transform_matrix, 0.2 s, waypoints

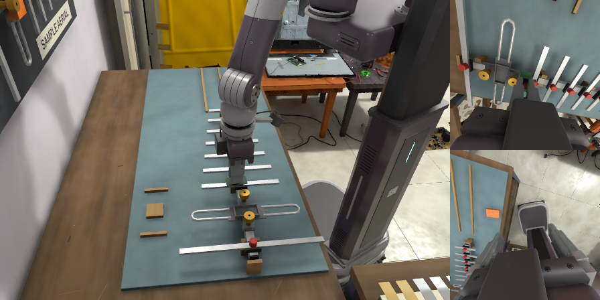R 343 67 260, 0 0 -100, 0 -100 0, 94. L -133 608 122, 1 -2 -100, 93 -36 2, 11. Base. Camera -612 948 667, 65 -42 -63, -53 -85 2
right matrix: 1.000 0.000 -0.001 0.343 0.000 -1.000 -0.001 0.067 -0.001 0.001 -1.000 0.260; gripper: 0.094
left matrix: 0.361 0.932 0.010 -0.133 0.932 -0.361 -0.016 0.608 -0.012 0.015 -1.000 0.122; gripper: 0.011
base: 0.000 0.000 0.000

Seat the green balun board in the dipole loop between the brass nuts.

left matrix: 0.430 0.903 0.005 -0.194 0.903 -0.430 -0.011 0.617 -0.008 0.010 -1.000 0.106; gripper: 0.000
